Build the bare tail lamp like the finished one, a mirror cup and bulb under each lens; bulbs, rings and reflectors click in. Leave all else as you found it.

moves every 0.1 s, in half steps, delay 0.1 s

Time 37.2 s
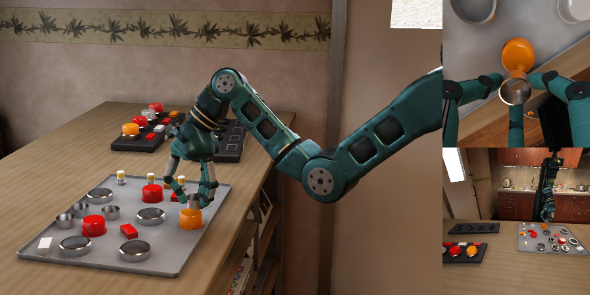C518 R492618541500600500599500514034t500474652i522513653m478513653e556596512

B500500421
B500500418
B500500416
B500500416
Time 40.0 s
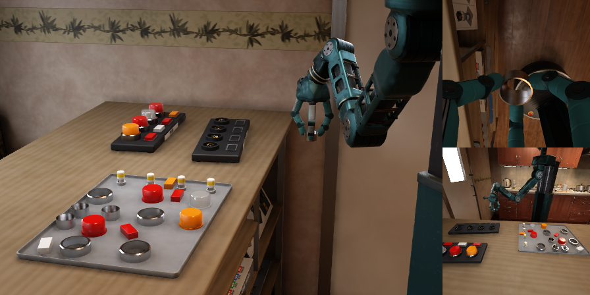C518 R564618657500600500577500437034t500474652i522513653m478513653e585596590

B557500500
B549500500
B540500500
B530500500
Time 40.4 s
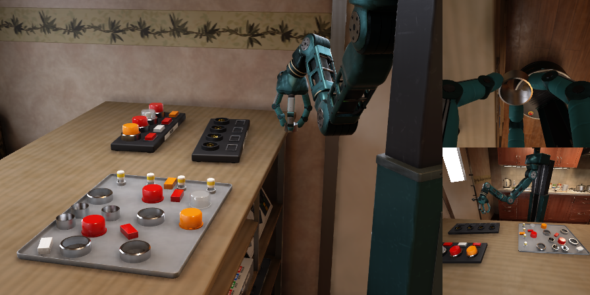C518 R553619679500600500577500437034t500474652i522513653m478513653e574596612

R503496495 B519500500
B507500501
B500500508
B499500520
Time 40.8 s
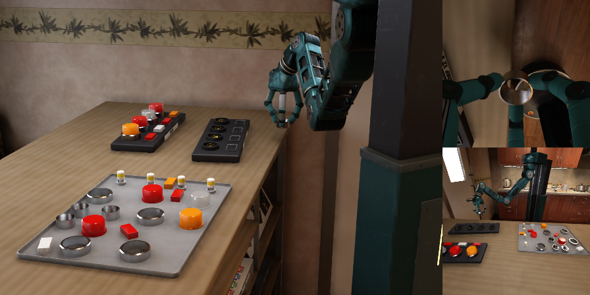C518 R549619687500600500577500437034t500474652i522513653m478513653e570596620

B500500535
R494502501 B500500548
B500500559
B500500567
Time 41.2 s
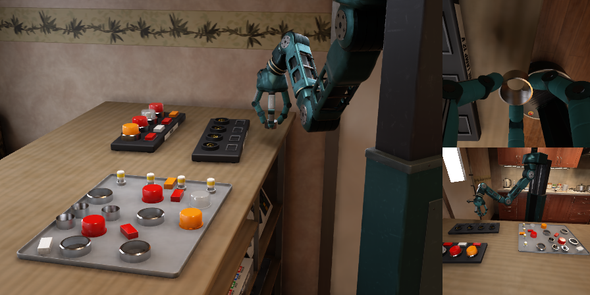C518 R537618682500600500583500444034t500474652i522513653m478513653e564596618

R500498498 B500500573
B500500576
R498500500 B500500577
B500500575
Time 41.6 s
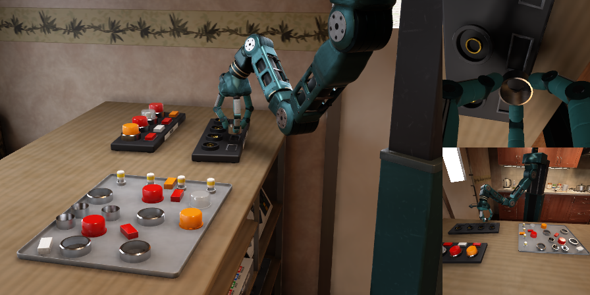C518 R509618668500600500593500462034t500474652i522513653m478513653e549596611

B500500571
B500500564
B500500554
R502498501 B500500543
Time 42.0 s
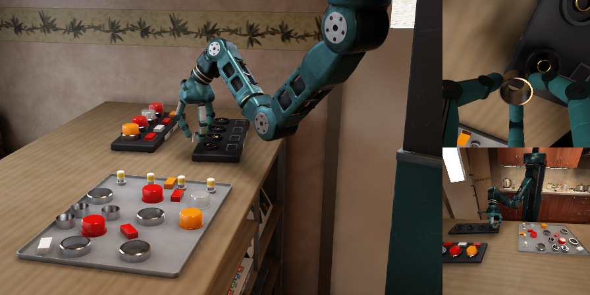C518 R484618649500600500598500482034t500474652i522513653m478513653e535596601

R504500502 B500500530
R503500504 B500500516
R503500504
Ri486491493m514491493
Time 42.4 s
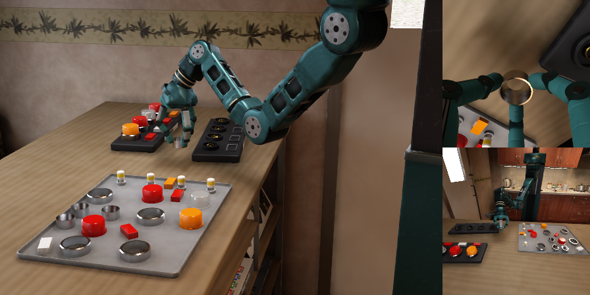C518 R474618639500600500600500492034t500474652i522513653m478513653e530596596

Ri486491493m514491493
Ri487491493m513491493
Ri487491493m513491493
Ri487491493m513491493
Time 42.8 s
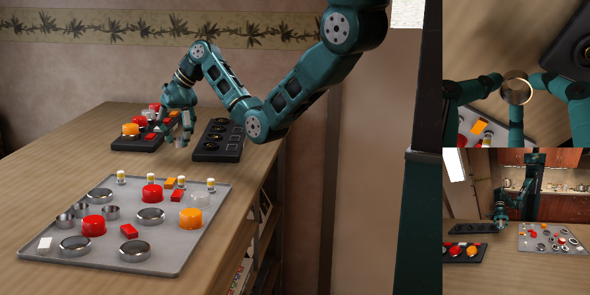C518 R475618639500600500600500492034t500474652i522512652m478512652e530596596

Ri487491494m513491494
Ri487491494m513491494
Ri487491494m513491494
Ri487491494m513491494
R502498501i487491494m513491494
R504488509500502500500i487491494m513491494
R510476521500506500500i487491494m513491494
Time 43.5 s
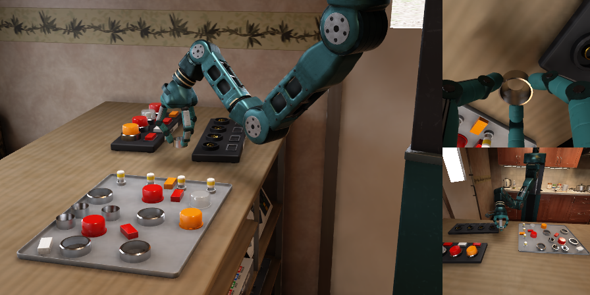C518 R475618639500600500600500492034t500474652i522512652m478512652e530596596

R521472539500512500500i487491494m513491494
R530476557500516500500i487491494m513491494
R539484573500520500500i487491494m513491494
R544494582500522500500i487491494m513491494
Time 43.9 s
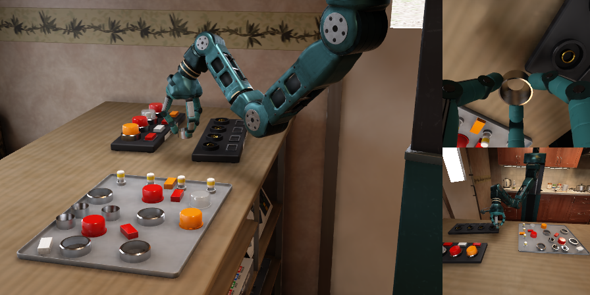C518 R479613647500600500599500484034t500474652i522512652m478512652e531592601

R547498589500522500500i487491494m513491494
R546500588502522501500i487491494m513491494
R546502588502522501500i487491494m513491494
R545508585503520499500i487491494m513491494
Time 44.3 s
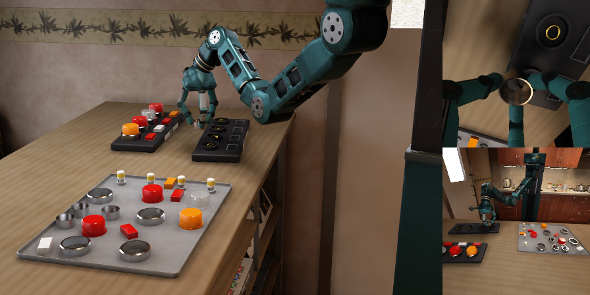C518 R488612665500600500595500469034t500474652i522512652m478512652e535587610

R538514575503518499500i487491494m513491494
R530522560502514501500i487491494m513491494
R518524536500508500500i487491494m513490494
R510522516500504500500i487490494m513490494
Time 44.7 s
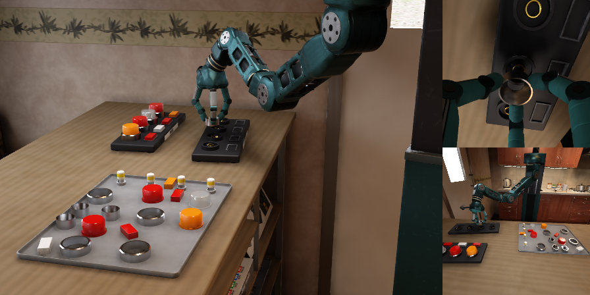C518 R496615681500600500590500456034t500474652i522512652m478512652e539581617

R503512504i487490494m513490494
R502504501i487490494m513490494
R500500500i487490494m513490494
Ri487490494m513490494
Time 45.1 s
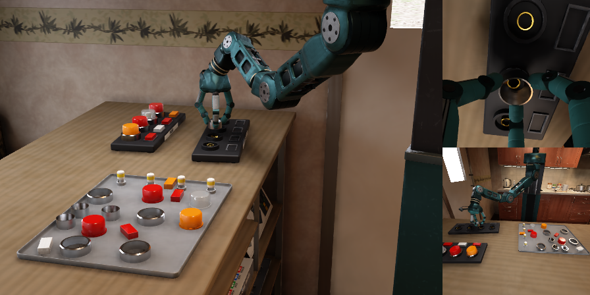C518 R498618683500600500589500455034t500474652i522512652m478513652e540580618

R499500497i487490494m513490494
R498502490i487490494m513490494
R496506485i487490494m513490494
R496510485i487490494m513490494
R496512489i487490494m513490494
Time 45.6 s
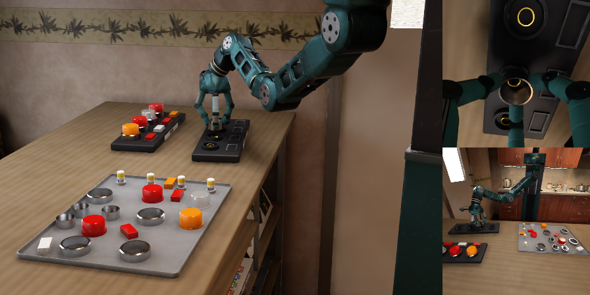C518 R497619682500600500589500455034t500474652i522512652m478513652e540582617

Ri487490494m513490494
R499504497i487490494m513490494
Ri487490494m513490494
Ri487490494m513490494
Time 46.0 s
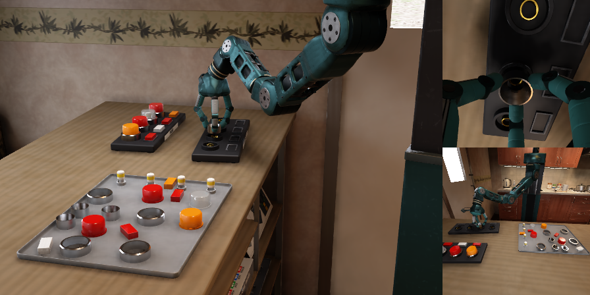C518 R497621680500600500589500455034t500474652i522512652m478513652e540584615

R500500500502500501500i487490494m513490494
R500502500513500506500i487490494m513490494
R502504496521500513500i487490494m513490494
R503508495519500512500i487490494m513490494
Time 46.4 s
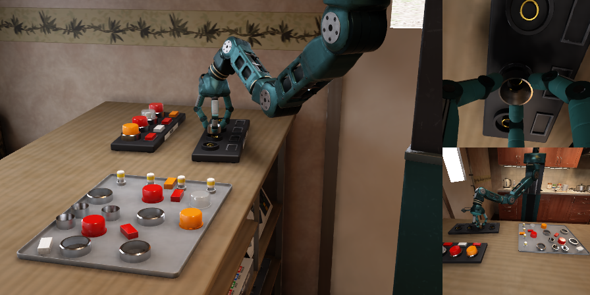C518 R497621680498600504589503455034t500474652i522512652m478513652e541586614

R503510495513500506500i487490494m513490494
R502510496507500504500i487490494m513490494
R503508495502500501500i487490494m513490494
R503508499495500497500i487490494m513490494
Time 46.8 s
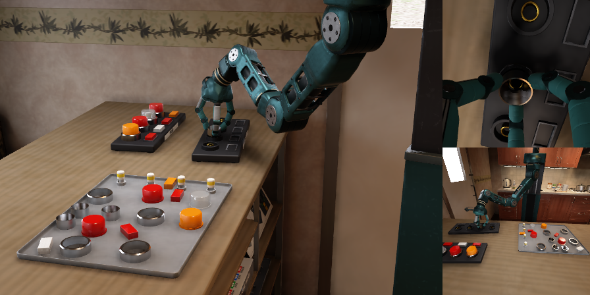C518 R497623679492599514589513456034t500474652i522512652m478513652e544593608

R499510502487500494500i487490494m513490494
R496510507483500489500t500511496i487490494m513490494
R496508507481500488500i487490494m512490494
R497506505i487490494m512490494
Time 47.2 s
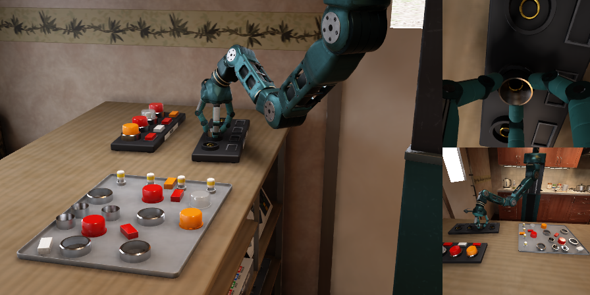C518 R497624680496600507589506455034t500474652i522513652m478513652e542589611

R498504504496500498500i487490494m512490494
Ri487490494m512490494
R500502500i487490494m512490494
Ri487490494m512490494
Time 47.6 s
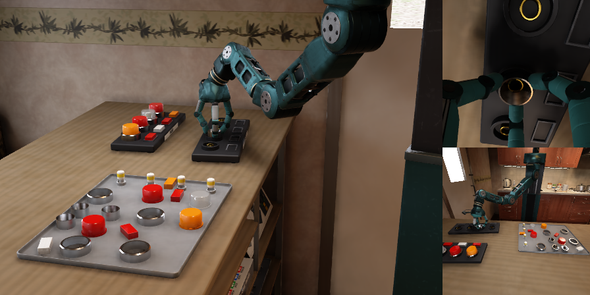C518 R497625680500600501589501455034t500474652i522513652m478513652e540585614

Rt500508497i490492496m509492496
R500504500t500503499i497497499m503497499
Rt500499500i501500500m499500500
Rt500499500m499501500
